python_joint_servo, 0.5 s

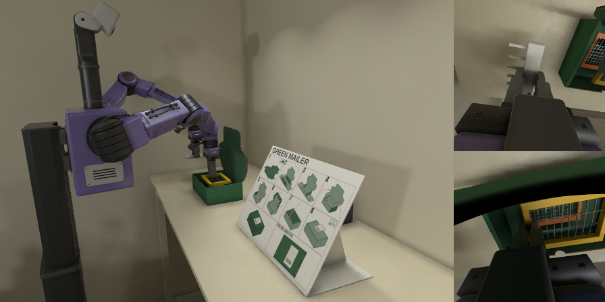R joints 106 -20 51 51 -24 -81 87, 521 131 85, 0 0 -100, -12 -99 0, 8. L joints 141 39 22 100 -33 -71 39, 515 306 143, 0 0 -100, -12 -99 0, 23. Torso joints 825. Base. Camera -30 -1139 476, 44 88 -21, 89 -45 -4
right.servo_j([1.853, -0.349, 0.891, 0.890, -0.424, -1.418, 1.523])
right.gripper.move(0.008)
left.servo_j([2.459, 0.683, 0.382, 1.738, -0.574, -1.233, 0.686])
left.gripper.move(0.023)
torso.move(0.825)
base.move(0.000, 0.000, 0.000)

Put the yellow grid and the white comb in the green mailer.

right.servo_j([1.703, -0.364, 0.892, 0.813, -0.552, -1.374, 1.507])
right.gripper.move(0.006)
left.gripper.move(0.017)
